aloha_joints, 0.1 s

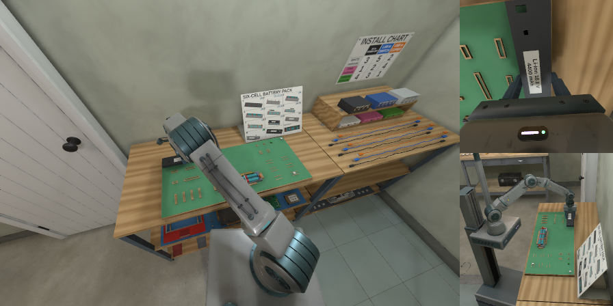R joints -48 57 -17 70 17 55 104, 562 398 47, 0 0 -100, 97 25 0, 59. Torso joints 551. Base. Camera 2 149 720, 66 -1 -75, -2 -100 0
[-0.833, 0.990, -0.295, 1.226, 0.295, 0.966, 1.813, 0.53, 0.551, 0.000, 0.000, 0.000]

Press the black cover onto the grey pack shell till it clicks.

[-0.830, 0.918, -0.301, 1.317, 0.288, 0.950, 1.789, 0.44, 0.551, 0.000, 0.000, 0.000]
